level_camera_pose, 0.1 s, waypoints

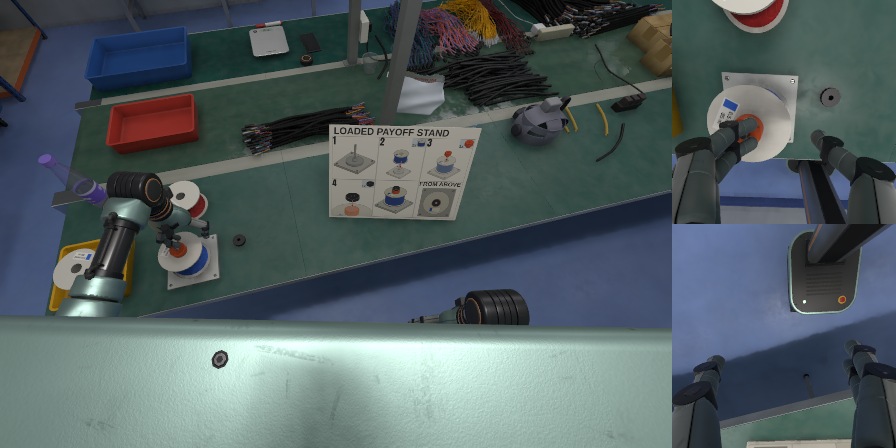R 253 699 79, 0 100 0, -100 0 2, 126, tips 0 -75 146, 12 74 147, -12 74 147. L -394 704 314, 0 100 0, 97 0 23, 58, tips 0 38 145, 12 -37 146, -12 -37 146. Base. Camera 842, 0 89 45, 100 0 0
R563675270500600500400500502126t500500500i500500500m500500500 L401676329500600500597500523058t500500500i500500500m500500500 B500500500

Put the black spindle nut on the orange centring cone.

L415682336500600500576500565059
